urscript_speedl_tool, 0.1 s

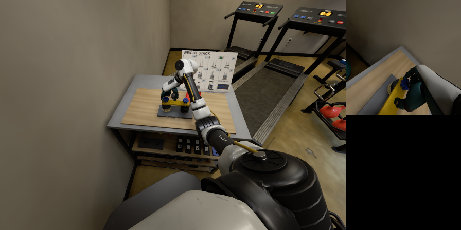R -19 484 534, 0 100 1, -100 0 -7, 35, tips 16 15 124, 14 86 125, 7 44 74, -10 40 66, -22 40 58. Base. Head -28 49. Camera 1506, 0 77 64, 100 0 0

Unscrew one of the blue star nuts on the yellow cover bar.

speedl(in_tool([0.010, -0.039, -0.010, -0.06, -0.01, 0.16]), a=5)
rq_move(206)
set_thumb([0.000, 0.000, 0.000])
set_index([0.003, -0.009, 0.000])
set_middle([0.000, 0.000, 0.000])
set_ring([0.000, 0.000, 0.000])
set_little([0.006, -0.010, 0.013])
set_base([0.000, 0.000, 0.00])
set_head([0.00, 0.00])
